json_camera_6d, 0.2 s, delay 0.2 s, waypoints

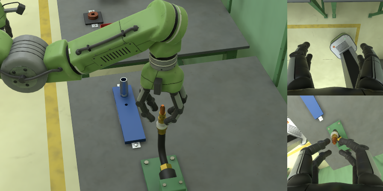R 42 42 1092, 0 75 67, 97 17 -19, 22, tips 18 -20 146, 18 19 146, -18 18 146, -18 -18 146. L -409 -134 1340, 3 75 66, 16 65 -75, 126, tips 18 74 147, 18 -74 147, -18 -74 147, -18 74 147. Base. Camera 979, 0 -75 -67
{"right": {"position": [0.042, 0.042, 1.092], "rotation": [0.260, -0.643, 0.720, 0.966, 0.173, -0.194], "gripper": 0.022, "thumb": [0.018, -0.020, 0.146], "index": [0.018, 0.019, 0.146], "middle": [-0.018, 0.018, 0.146], "ring": [-0.018, -0.018, 0.146]}, "left": {"position": [-0.409, -0.134, 1.340], "rotation": [0.987, -0.125, 0.103, 0.160, 0.647, -0.745], "gripper": 0.126, "thumb": [0.018, 0.074, 0.147], "index": [0.018, -0.074, 0.147], "middle": [-0.018, -0.074, 0.147], "ring": [-0.018, 0.074, 0.147]}, "base": [0.000, 0.000, 0.000]}

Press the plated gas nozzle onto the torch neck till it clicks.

{"right": {"position": [0.042, 0.027, 1.079], "rotation": [0.256, -0.642, 0.723, 0.967, 0.170, -0.192], "gripper": 0.026, "thumb": [0.018, -0.022, 0.146], "index": [0.018, 0.023, 0.146], "middle": [-0.018, 0.022, 0.146], "ring": [-0.018, -0.023, 0.146]}, "left": {"position": [-0.408, -0.135, 1.341], "rotation": [0.987, -0.125, 0.103, 0.160, 0.647, -0.745], "gripper": 0.126, "thumb": [0.018, 0.074, 0.147], "index": [0.018, -0.074, 0.147], "middle": [-0.018, -0.074, 0.147], "ring": [-0.018, 0.074, 0.147]}, "base": [0.000, 0.000, 0.000]}
